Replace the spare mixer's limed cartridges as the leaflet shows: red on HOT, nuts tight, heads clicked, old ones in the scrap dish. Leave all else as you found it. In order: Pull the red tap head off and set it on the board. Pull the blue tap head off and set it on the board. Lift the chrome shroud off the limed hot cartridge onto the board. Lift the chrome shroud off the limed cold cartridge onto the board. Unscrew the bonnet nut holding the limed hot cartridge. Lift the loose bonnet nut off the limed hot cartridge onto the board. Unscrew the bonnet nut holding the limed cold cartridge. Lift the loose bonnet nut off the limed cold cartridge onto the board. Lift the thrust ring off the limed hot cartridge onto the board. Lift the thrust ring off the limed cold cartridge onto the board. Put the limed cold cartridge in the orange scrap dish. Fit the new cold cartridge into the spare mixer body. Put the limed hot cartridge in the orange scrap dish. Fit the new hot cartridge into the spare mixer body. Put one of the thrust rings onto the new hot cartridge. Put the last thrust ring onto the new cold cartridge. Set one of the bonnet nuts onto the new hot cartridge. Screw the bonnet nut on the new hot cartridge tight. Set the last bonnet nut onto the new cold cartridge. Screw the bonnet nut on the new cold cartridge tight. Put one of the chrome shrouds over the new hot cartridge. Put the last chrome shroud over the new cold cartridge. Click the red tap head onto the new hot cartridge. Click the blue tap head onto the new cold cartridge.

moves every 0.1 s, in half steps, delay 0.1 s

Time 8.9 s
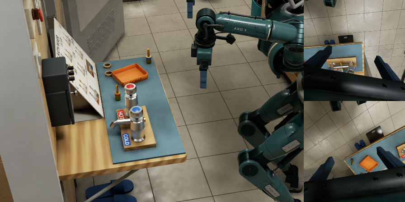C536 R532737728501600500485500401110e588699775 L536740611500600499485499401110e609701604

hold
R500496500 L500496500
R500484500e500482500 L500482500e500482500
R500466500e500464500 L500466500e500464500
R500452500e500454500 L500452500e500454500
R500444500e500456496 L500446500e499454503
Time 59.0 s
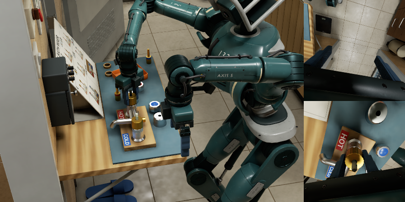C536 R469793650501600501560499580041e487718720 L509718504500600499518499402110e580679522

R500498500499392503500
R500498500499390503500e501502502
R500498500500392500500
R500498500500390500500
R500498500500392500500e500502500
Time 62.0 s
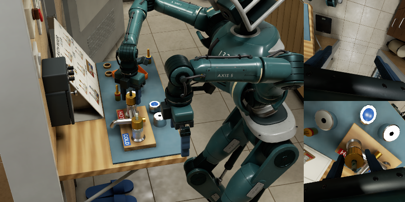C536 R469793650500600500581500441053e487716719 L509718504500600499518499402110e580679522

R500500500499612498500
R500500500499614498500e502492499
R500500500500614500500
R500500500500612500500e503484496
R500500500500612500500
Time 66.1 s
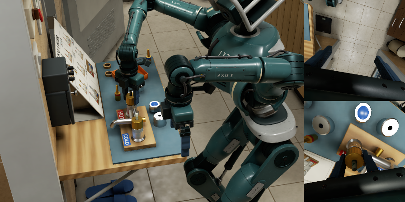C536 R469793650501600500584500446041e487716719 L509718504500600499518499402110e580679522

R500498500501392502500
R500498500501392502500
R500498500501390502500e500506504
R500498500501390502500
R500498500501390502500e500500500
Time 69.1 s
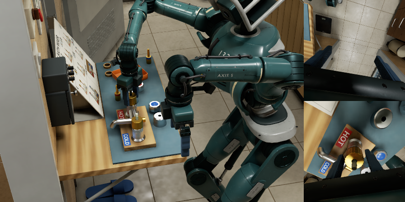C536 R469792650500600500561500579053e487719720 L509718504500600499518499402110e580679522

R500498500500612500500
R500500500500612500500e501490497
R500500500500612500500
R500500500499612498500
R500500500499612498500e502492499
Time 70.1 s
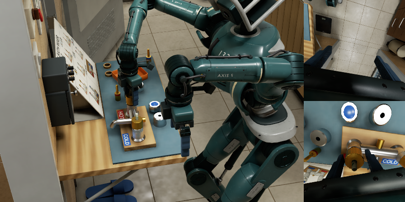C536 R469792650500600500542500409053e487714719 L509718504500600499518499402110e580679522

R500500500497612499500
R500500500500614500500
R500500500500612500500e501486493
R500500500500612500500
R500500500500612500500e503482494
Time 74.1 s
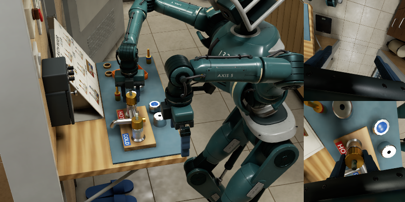C536 R469792650500600501600500504042e487717720 L509718504500600499518499402110e580679522

R500490500
hold
R500496500500500500500
hold
hold
R500488500
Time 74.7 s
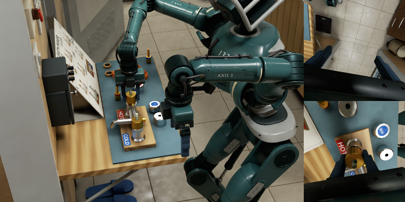C536 R469791650500600501599500512042e487717720 L509718504500600499518499402110e580679522

R500476500e505484502
R502456499e509474504
R502438499e511468503
R500430500
R500436500
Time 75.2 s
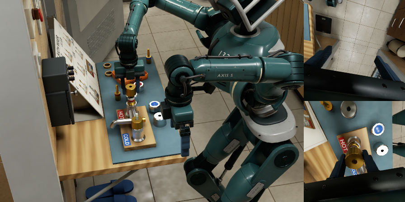C536 R469780650500600500599500511042e489712720 L509718504500600499518499402110e580679522

R500460500
R500484500
hold
hold
R509494516500514500500
R517490536500530500500
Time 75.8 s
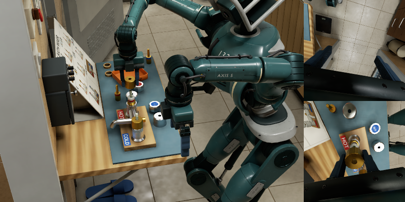C536 R469773650500600500599500511042e490709721 L509718504500600499518499402110e580679522

R525502555500538500500
R531522565500538500500
R533540569500538500500e538520566
R532548567499538498500e540522560
R529554562499536498500
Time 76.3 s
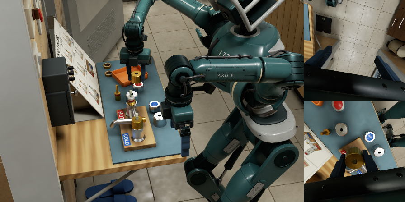C536 R476777663500600500598500480042e497711735 L509718504500600499518499402110e580679522

R525560555500536500500
R521568548500538500500
R518572538502538499500
R512568526500536500500
R505560513500534500500e499516503
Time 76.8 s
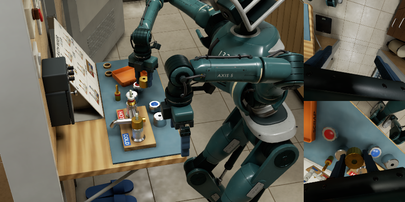C536 R482794677500600500585500448041e505720746 L509718504500600499518499402110e580679522

R501552506500522500500
R501548502
R500546500
R500542500500500500500
R500528500
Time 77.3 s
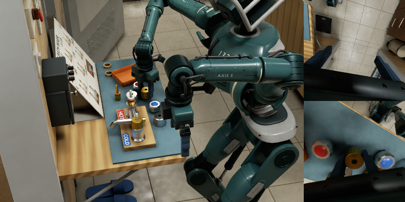C536 R483808679500600500576500435041e504725746 L509718504500600499518499402110e580679522

R500514500
hold
hold
hold
R500502500500500500512
hold
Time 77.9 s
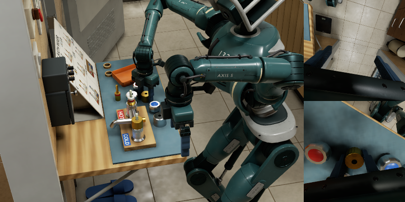C536 R483812679501600500576500435042e503726745 L509718504500600499518499402110e580679522

hold
hold
R500488500
R502466499
R500444500
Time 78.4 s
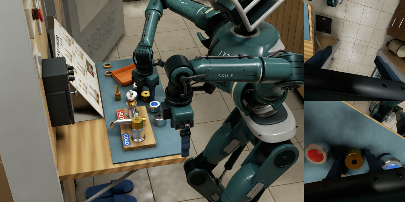C536 R483812679501600500576500435054e503726745 L509718504500600499518499402110e580679522

R500432500
R500422491500510500505e510466501
R498414476500524500500
R496416455500534500500
R492426431500538500500
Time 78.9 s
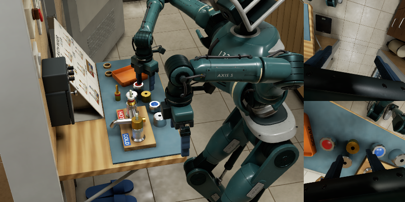C536 R483793677500600500570500429059e505719746 L509718504500600499518499402110e580679522

R489440413500540500500
R488452399499540498500e446452409
R488462395499540498500e449458402
R487470393500540500500e456464399
R488478390500538500500e461474396
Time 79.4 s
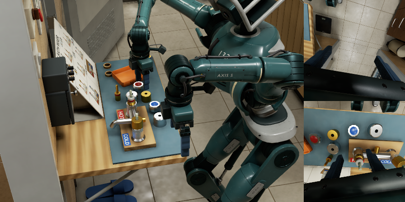C536 R480777654500600501541500409059e493707726 L509718504500600499518499402110e580679522

R487482389498538501500e469478394
R487490389497540499500e476486393
R486498391497540499500e483492393
R487508400500540500500
R488518420500538500500
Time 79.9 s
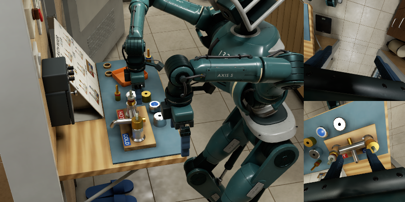C536 R477774625501600500505500400059e486702697 L509718504500600499518499402110e580679522

R494520447498530501500
R496512477
R497504495498504501500
hold
hold
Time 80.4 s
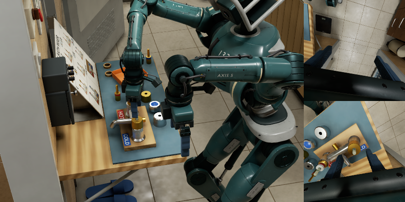C536 R475777612500600500485500401059e485704685 L509718504500600499518499402110e580679522

R501500502
R501502502
R501518502
R500538500
R500550500
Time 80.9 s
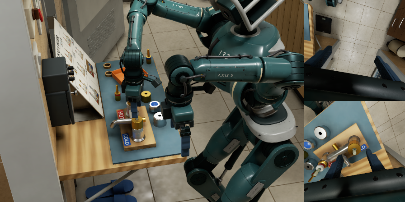C536 R475778613500600500485500401059e484705685 L509718504500600499518499402110e580679522

R500554500
R500550500e495518491
R500544500
R500528500
R500516500
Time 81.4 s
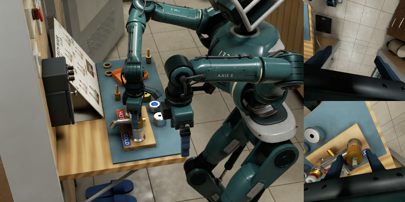C536 R475791613501600500485500401059e483710683 L509718504500600499518499402110e580679522

R500506500
hold
hold
R500500500500500500460
R500500500500500500460
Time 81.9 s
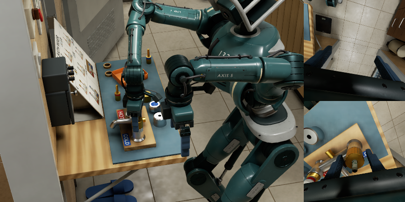C536 R475793613500600500485500401059e482711683 L509718504500600499518499402110e580679522

R500500500500500500460
R500500500500500500460
R500500500500500500490
R500500500500500500490
R500500500500500500490
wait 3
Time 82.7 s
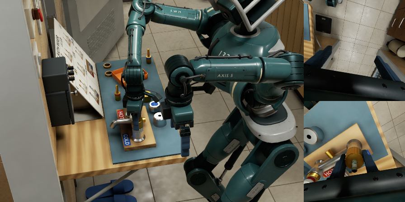C536 R475793613500600500485500401041e482711683 L509718504500600499518499402110e580679522

hold
R500500500500456500500
R500500500500412500500e496512509
R500500500500390500500
R500500500500390500500
R500500500500390500500e497512506
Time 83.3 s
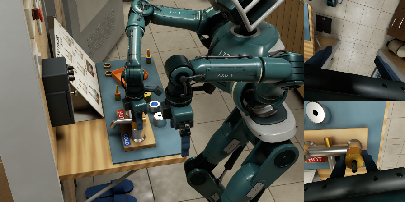C536 R475793613501600500544500410041e482714683 L509718504500600499518499402110e580679522

R500500500500390500500
R500500500498390501500
R500500500498390501500e497512506
R500500500498390501500
R500500500500388500500
